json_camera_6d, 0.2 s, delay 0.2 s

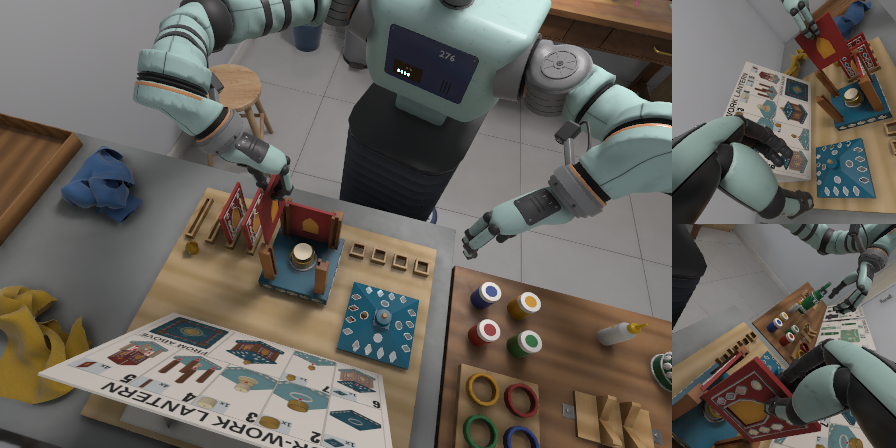R -101 -55 569, -5 52 85, 97 24 -8, 3, tips 12 31 105, 18 47 106, 3 47 105. L 211 25 510, -7 50 86, 94 -26 23, 39, tips 12 -14 105, 18 -65 106, 3 -65 106. Base. Camera 1543, 7 -50 -87
{"right": {"position": [-0.101, -0.055, 0.569], "rotation": [0.245, -0.820, 0.517, 0.968, 0.237, -0.083], "gripper": 0.003, "thumb": [0.012, 0.031, 0.105], "index": [0.018, 0.047, 0.106], "middle": [0.003, 0.047, 0.105]}, "left": {"position": [0.211, 0.025, 0.510], "rotation": [-0.341, -0.827, 0.448, 0.937, -0.262, 0.230], "gripper": 0.039, "thumb": [0.012, -0.014, 0.105], "index": [0.018, -0.065, 0.106], "middle": [0.003, -0.065, 0.106]}, "base": [0.000, 0.000, 0.000]}

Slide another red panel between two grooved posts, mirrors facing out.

{"right": {"position": [-0.101, -0.050, 0.579], "rotation": [0.245, -0.820, 0.517, 0.968, 0.237, -0.084], "gripper": 0.000, "thumb": [0.012, 0.035, 0.104], "index": [0.017, 0.044, 0.105], "middle": [0.004, 0.046, 0.105]}, "left": {"position": [0.211, 0.025, 0.510], "rotation": [-0.341, -0.827, 0.448, 0.937, -0.262, 0.230], "gripper": 0.039, "thumb": [0.012, -0.013, 0.105], "index": [0.018, -0.065, 0.106], "middle": [0.003, -0.065, 0.105]}, "base": [0.000, 0.000, 0.000]}
